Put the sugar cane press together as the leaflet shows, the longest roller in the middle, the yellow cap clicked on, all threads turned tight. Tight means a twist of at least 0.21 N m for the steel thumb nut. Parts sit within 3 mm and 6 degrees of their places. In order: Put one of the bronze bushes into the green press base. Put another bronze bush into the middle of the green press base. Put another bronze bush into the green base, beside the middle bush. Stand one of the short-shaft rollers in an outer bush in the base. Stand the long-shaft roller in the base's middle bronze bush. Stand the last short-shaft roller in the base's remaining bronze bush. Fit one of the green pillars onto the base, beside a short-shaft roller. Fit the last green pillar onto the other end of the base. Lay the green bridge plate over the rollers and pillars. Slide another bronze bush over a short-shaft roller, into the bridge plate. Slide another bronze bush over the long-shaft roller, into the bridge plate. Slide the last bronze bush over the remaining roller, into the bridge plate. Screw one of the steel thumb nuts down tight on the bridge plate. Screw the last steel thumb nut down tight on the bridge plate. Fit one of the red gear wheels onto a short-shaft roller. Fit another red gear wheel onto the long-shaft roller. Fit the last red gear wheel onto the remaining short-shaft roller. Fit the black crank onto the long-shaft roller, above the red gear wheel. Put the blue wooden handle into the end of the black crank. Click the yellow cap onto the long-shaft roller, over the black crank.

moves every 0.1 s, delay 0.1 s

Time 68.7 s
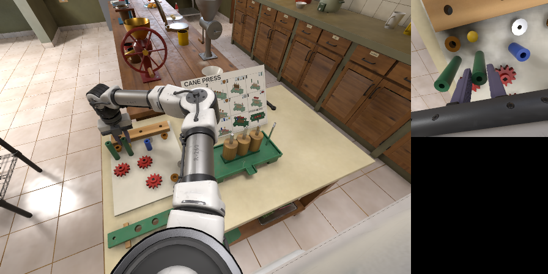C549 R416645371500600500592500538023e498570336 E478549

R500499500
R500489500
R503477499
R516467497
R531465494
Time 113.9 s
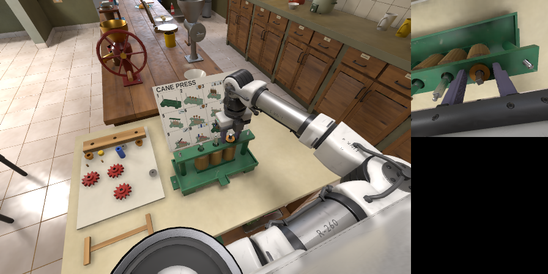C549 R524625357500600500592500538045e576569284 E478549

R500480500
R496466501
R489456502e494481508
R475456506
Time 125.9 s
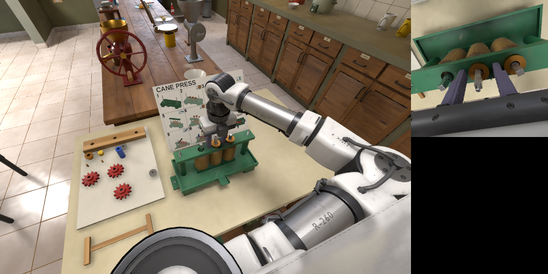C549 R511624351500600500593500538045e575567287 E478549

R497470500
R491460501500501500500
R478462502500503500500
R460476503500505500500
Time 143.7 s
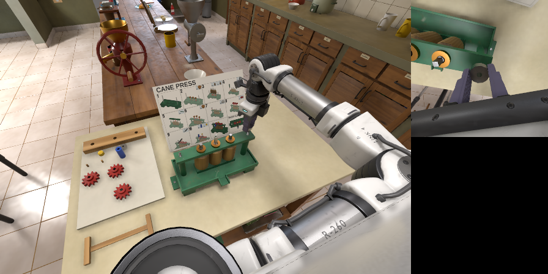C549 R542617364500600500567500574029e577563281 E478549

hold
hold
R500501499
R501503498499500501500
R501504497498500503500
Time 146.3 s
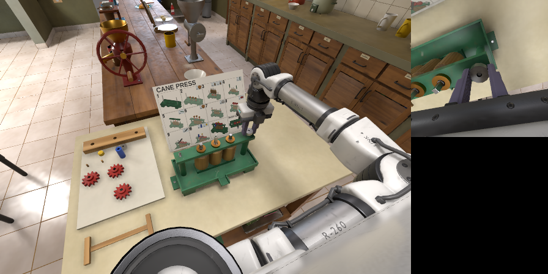C549 R542623363498600499599502515029e577563281 E478549

R500500500498557500500e499496501
R500500500498556499500
R501500500498556499500
R501500500498557499500
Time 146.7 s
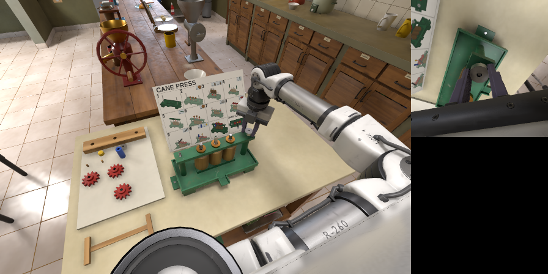C549 R542623363497600499580501440029e577561280 E478549

R501500501497557499500
R501500500497556499500
R501500500497556499500
R501500500497557499500e497491502
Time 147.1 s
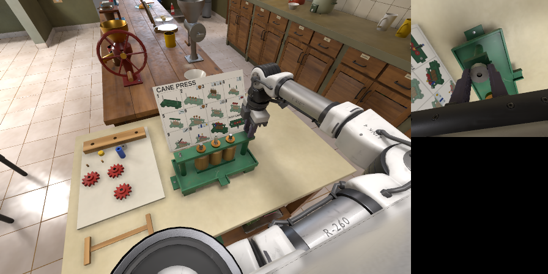C549 R542623364497600499514499401029e576557280 E478549

R501500500497557499500
R501500500497553499500
R501500500497534499500
R501500500498514500500
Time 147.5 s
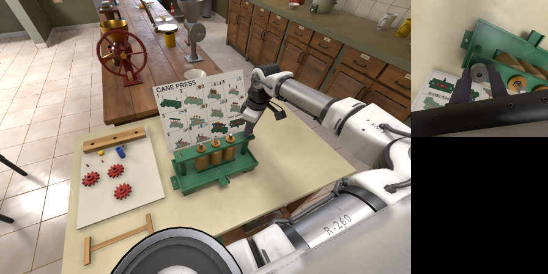C549 R542623364497600500440498420029e575553280 E478549

hold
hold
R501500500499500500510
hold
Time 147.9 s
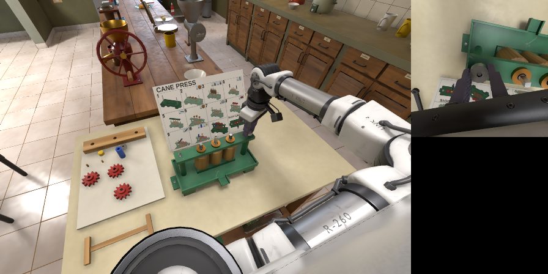C549 R542623364498600499430498428029e575552280 E478549

hold
hold
hold
hold
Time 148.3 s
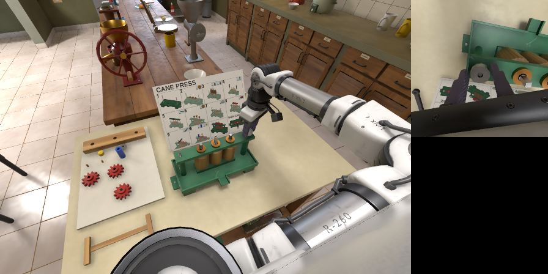C549 R543623364498600499430497428039e575552280 E478549

R499500500500496500500
R500500500500478501500
R500500500501458501500
R500500500501446501500
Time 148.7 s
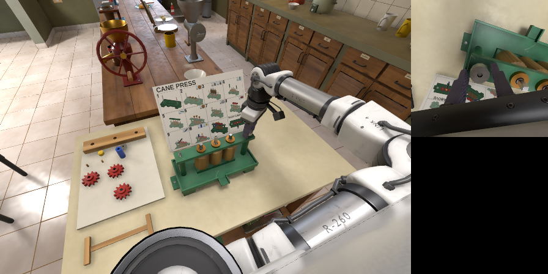C549 R542623364497600498446497416039e575552281 E478549

R500500499501444501500
R500500500502444501500
R500500500502444501500e503512499
R500500500502444500500
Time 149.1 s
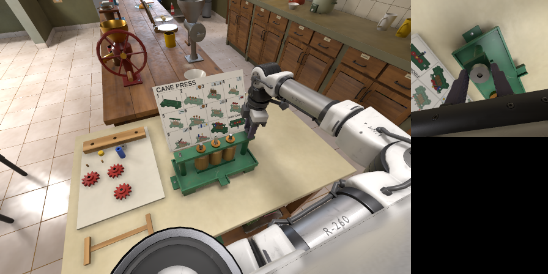C549 R542623364497600498521499402039e576556281 E478549

R500500500502444501500
R500500500501445501500
R500500500501445501500
R500500500502444501500
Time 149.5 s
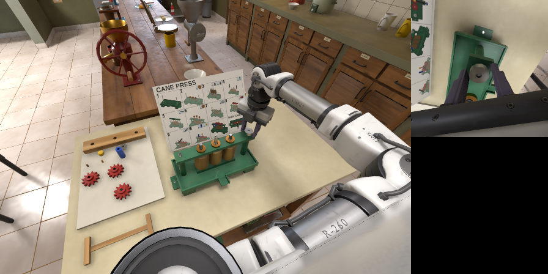C549 R542623364497600498584501445039e577560281 E478549

R500500499502444501500
R501500500502444500500
R500500500502444500500
R500500500501444501500
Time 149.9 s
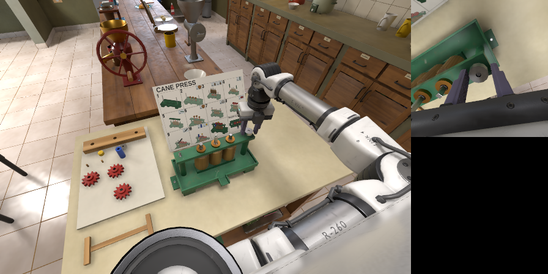C549 R543623364498600498598503521039e577563281 E478549

R500500500501444501500
R500500500501444501500
R500500500502445501500
R500500500502445501500
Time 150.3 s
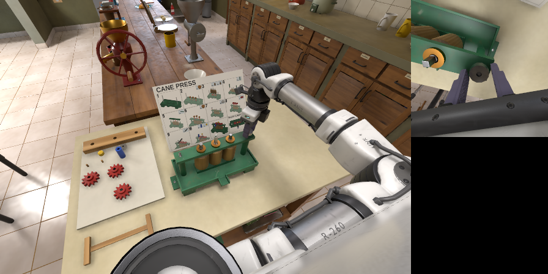C549 R542623363497600498554503584039e577565281 E478549

R500500500501444501500
R500500500501444501500
R500500500501444501500
R500500500502444501500
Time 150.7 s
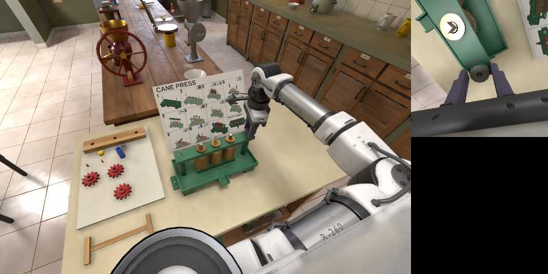C549 R542623363497600498479501598039e577567281 E478549

R500500500502448501500
R500501500501466500500
hold
R500500500
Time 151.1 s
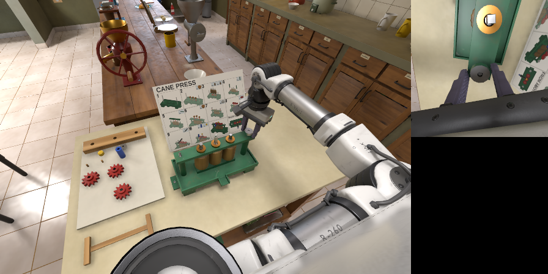C549 R542623364497600498428499570039e578569281 E478549

R500499500500500500500
hold
R500500500500500500485
hold
hold
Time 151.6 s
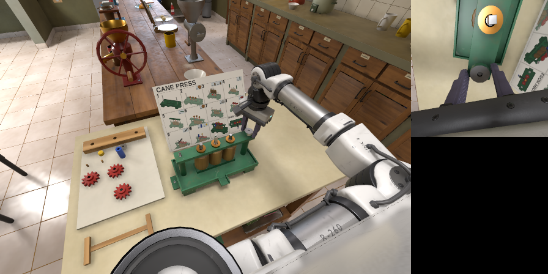C549 R542623364498600498428500569039e577569281 E478549

hold
hold
hold
R501500499500504500500
R501500499499522500500
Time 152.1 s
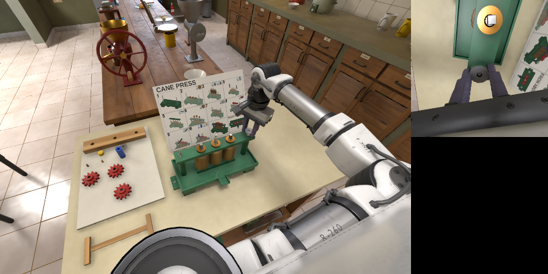C549 R542623364497600498428499569029e577569281 E478549

R501500499498542499500e500500500
R501500500498553499500
R500500500498556499500
R501500500498557499500
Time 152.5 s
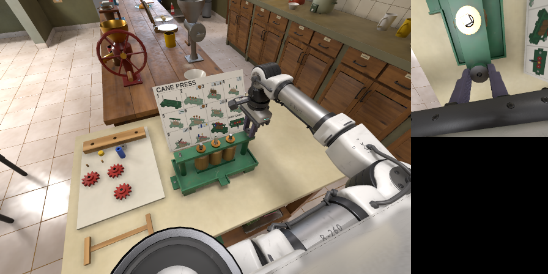C549 R542623364497600498468501595029e578569281 E478549

R501500500498556499500
R501500500498556499500
R500500500497556499500
R500500500497556499500
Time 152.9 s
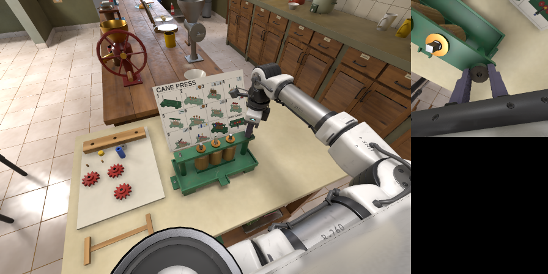C549 R542623364497600499544502590029e578567280 E478549

R500500500497556499500e499495501
R501500500498556499500
R501500500498556499500
R501500500498556499500
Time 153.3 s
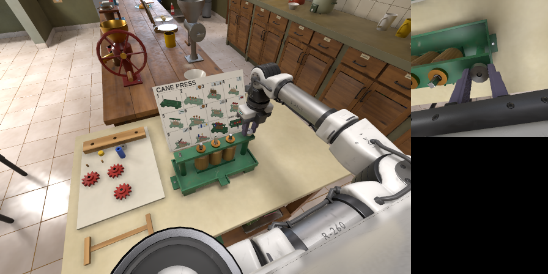C549 R542623363498600498595503532029e577564281 E478549

R501500500498556499500
R501500501498556499500e499494500
R501500501498556499500
R501500500499556499500
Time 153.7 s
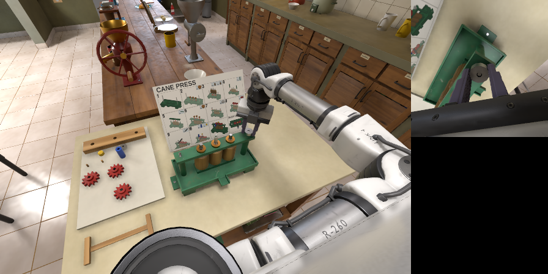C549 R542623363497600498590502456029e577561281 E478549

R501500500499556499500
R501500500498556499500
R501500500498556499500e498493502
R501500500497556498500
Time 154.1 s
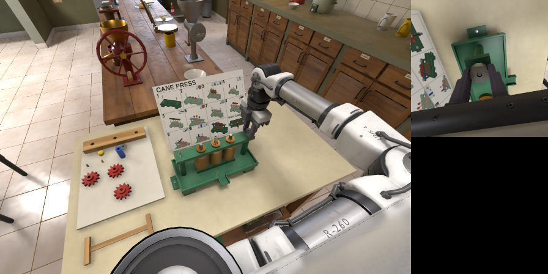C549 R542623364497600499532500405029e576558280 E478549

R501500500497556499500
R501500500497556499500
R501500500498552499500
R501500500498534499500
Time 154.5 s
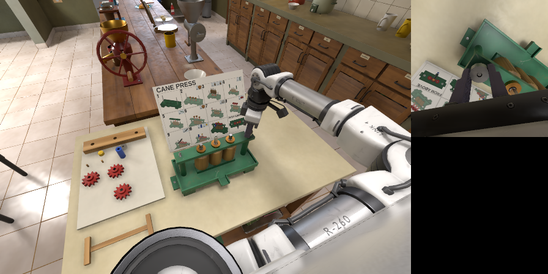C549 R542624364497600499455498410029e576555280 E478549

hold
R501500500499503500500
hold
hold
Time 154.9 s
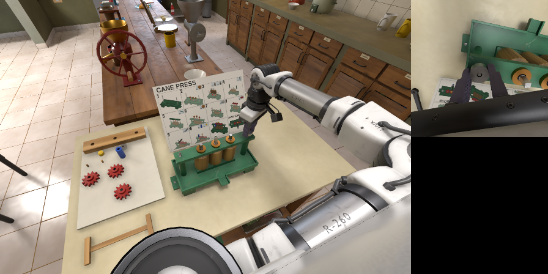C549 R542624364498600499431497428029e575552281 E478549

R501500500499499500510
hold
hold
hold
hold
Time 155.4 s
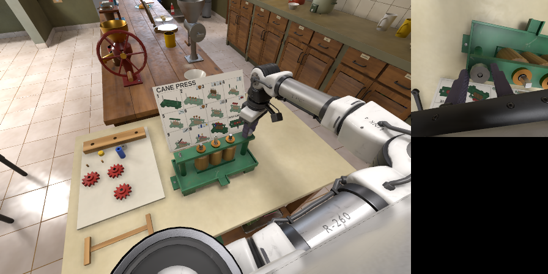C549 R543624364498600498430497428039e575552281 E478549

hold
R499500500500496500500
R500500500501478501500
R500500500501458501500e503511499
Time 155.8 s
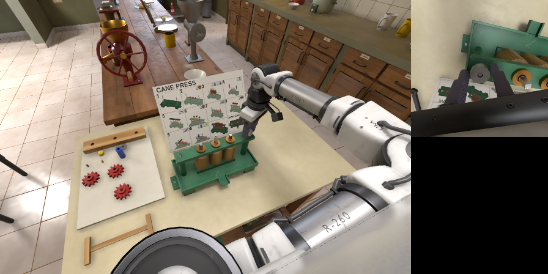C549 R542624364498600498434497425039e575552281 E478549

R500500500501447501500
R500500500501445501500
R500500500502444501500
R500500499502444501500
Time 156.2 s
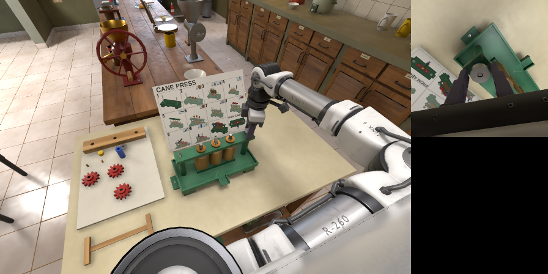C549 R542623364497600498501498400039e576556281 E478549

R500500500502444501500
R500500500502444500500
R500500500502444500500
R500500500501444501500
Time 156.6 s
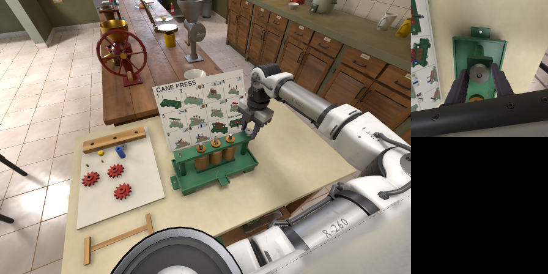C549 R542623364498600498572500430039e577560281 E478549

R500500500501445501500
R500500500501445501500
R500500500502444501500
R500500500502444501500
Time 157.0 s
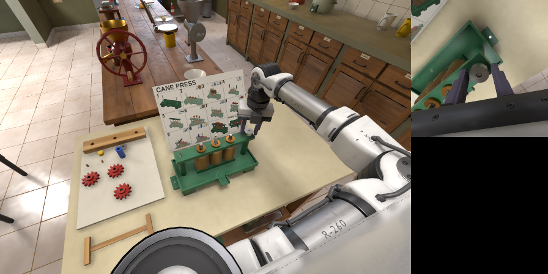C549 R542623364497600498600503501039e577563281 E478549

R500500500502444501500
R500500500501444501500
R501500500501444501500
R500500500502444501500
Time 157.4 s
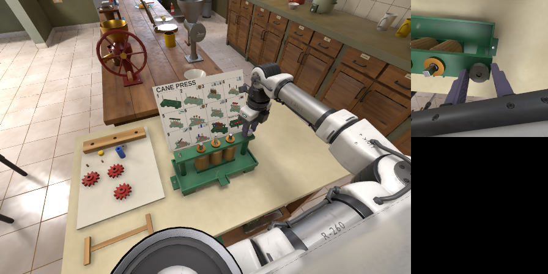C549 R542623364497600498570504572039e577565281 E478549

R500500500502445501500
R500500500501445501500
R500500500501444500500
R500500500502444501500
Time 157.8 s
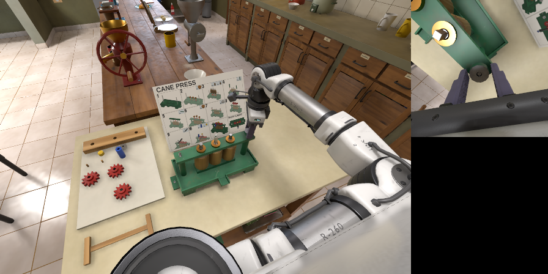C549 R542623364497600498499502600039e577567281 E478549

R500500500502444501500
R500501500501448501500
R500501500501466500500
R500500500500486500500
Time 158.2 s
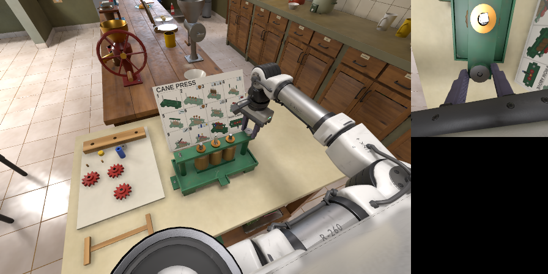C549 R542624364497600498432500573039e577569281 E478549

hold
hold
R500500500500500500485
hold
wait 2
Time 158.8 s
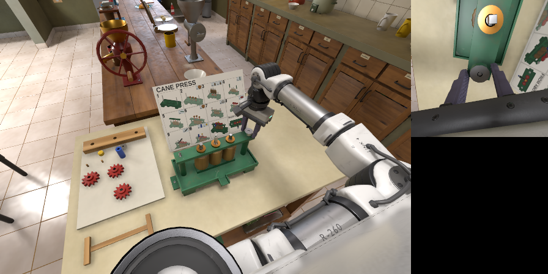C549 R542623364498600498428500569039e577569281 E478549

hold
hold
R500500499500504500494
R500500499499522500500e500501500
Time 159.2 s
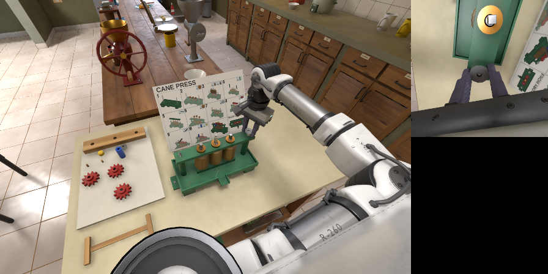C549 R542623364497600498428499569029e577569281 E478549

R500500499499542499500
R500500499498554499500
R500500499498556499500
R500500500498556499500
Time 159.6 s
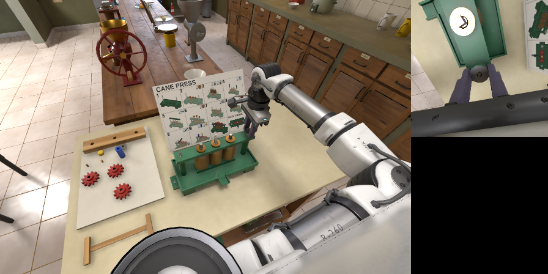C549 R542623364497600499478501597029e577568281 E478549

R500500500498556499500e499497502
R500500500497556499500
R500500500497556499500
R500500500497556500500
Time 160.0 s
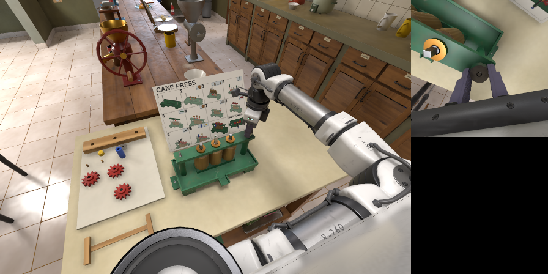C549 R542623364498600499553502585029e577567281 E478549

R500500500498556500500
R500500500498556500500
R500500500498556499500e499498502
R501500501498556499500
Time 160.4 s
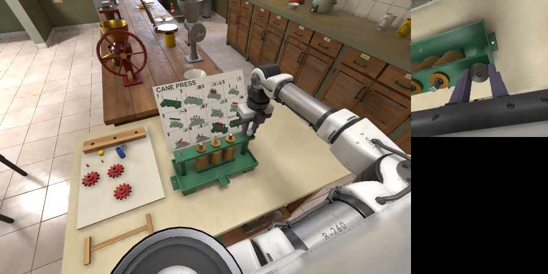C549 R542623363497600499597503522029e577564280 E478549

R501500501498556500500
R501500501498556500500
R501500501498556499500
R501500501498556499500
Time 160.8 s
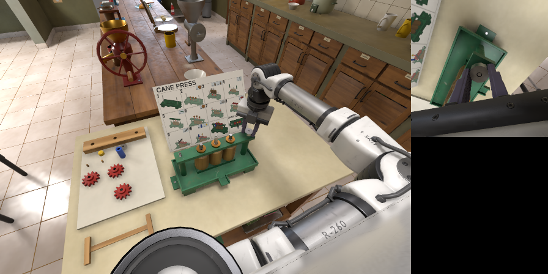C549 R542624363497600498585502447029e577563281 E478549

R501500500499556498500
R501500500498556498500
R501500500498556499500
R501500500498556499500
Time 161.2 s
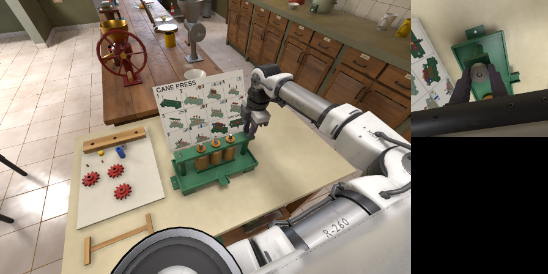C549 R542624364497600499522499403029e577559280 E478549

R501500500498556499500e497492503
R501500500497556499500
R501500500497552499500
R501500500498534499500
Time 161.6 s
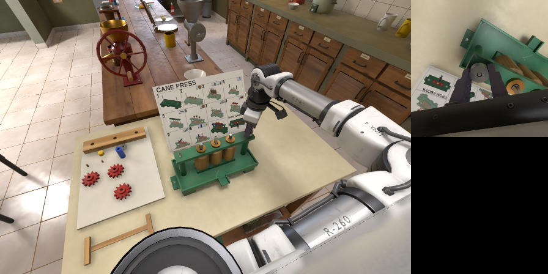C549 R542624364497600499447498415029e576555280 E478549

R501500500498514500500
hold
hold
R501500500499500500510
hold
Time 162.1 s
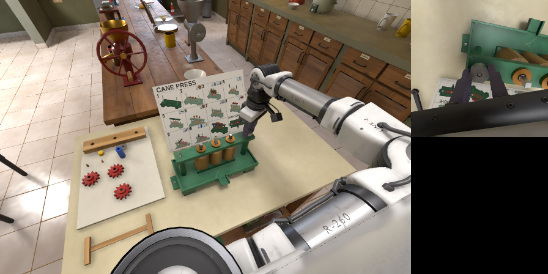C549 R542624364498600499430497428029e575553281 E478549

hold
hold
R499500499500495500500
R499500499501477501500
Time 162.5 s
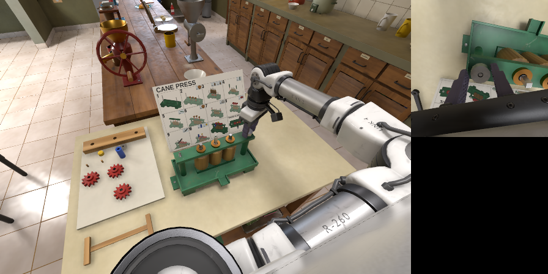C549 R542624364498600498431497428039e575553281 E478549

R500500500501458501500
R501501500501447501500
R500500500501445501500
R500500500502444501500
